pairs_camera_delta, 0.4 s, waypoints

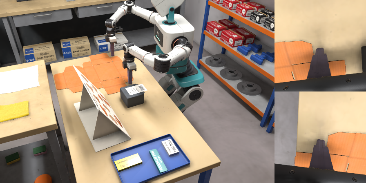R -197 -295 2025, 1 80 60, 36 56 -75, 0. L -47 -65 1716, 1 80 60, 36 56 -75, 0. Base. Camera 1790, -1 -80 -60

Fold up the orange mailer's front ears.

R: position x=+3 y=+5 z=-5 rotation rx=-0.1 ry=+0.1 rz=-0.1 | L: position x=-3 y=-4 z=+6 rotation rx=+0.1 ry=-0.1 rz=+0.0 grip=+1 | base forward=+0 left=+0 turn_left=+0.0
